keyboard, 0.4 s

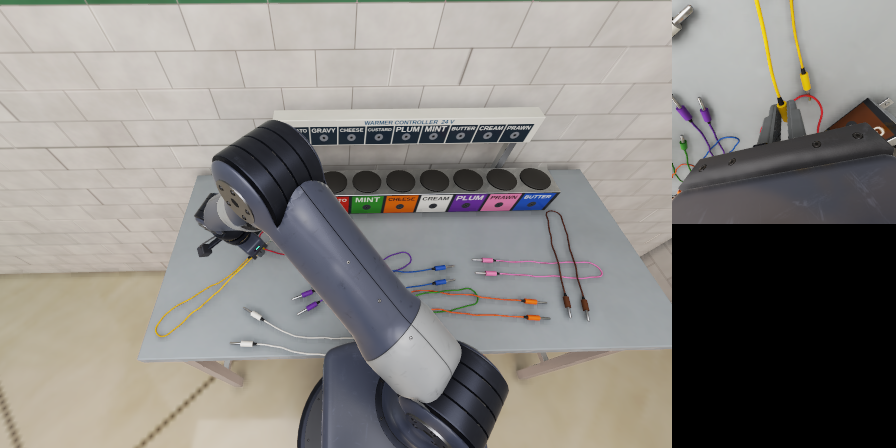R -212 716 414, 14 97 18, -76 -1 65, 12. Base. Head 0 55. Camera 1571, 0 82 57, 100 0 0

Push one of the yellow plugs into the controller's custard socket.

> d18 r113 x12
